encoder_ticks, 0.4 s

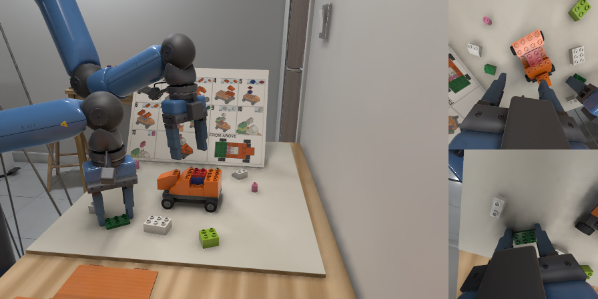R joints -21 -1 101 0 -101 -110, 405 -92 22, 0 0 -100, 76 65 0, 47. L joints -19 17 97 0 -108 -13, 522 63 123, 10 -4 -99, -52 -85 -2, 70. Torso joints 704. Base. Camera 743 -614 396, -18 92 -36, 98 20 1
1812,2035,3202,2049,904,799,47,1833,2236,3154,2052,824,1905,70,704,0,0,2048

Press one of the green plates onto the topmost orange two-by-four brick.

1800,2063,3253,2051,859,850,37,1823,2088,3332,2048,821,1480,58,704,0,0,2048
